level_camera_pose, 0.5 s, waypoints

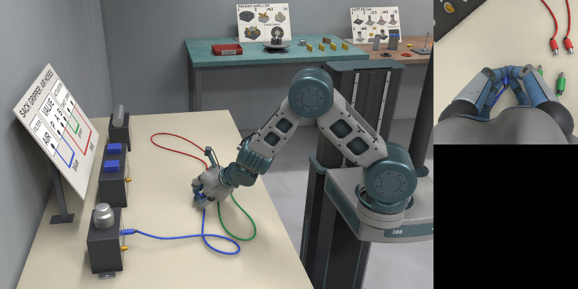R -57 721 1108, -52 64 57, 83 55 13, 9, tips 0 -7 160, 13 0 160, 0 21 156, -21 0 156. Base. Camera 747, 0 45 89, 100 0 0
R486680527448564557583555513009t500500500i500500500m500500500r500500500 B500500500

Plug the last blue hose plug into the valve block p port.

R486681527449564557583555513000t500526483i463500474m500473485r528500484
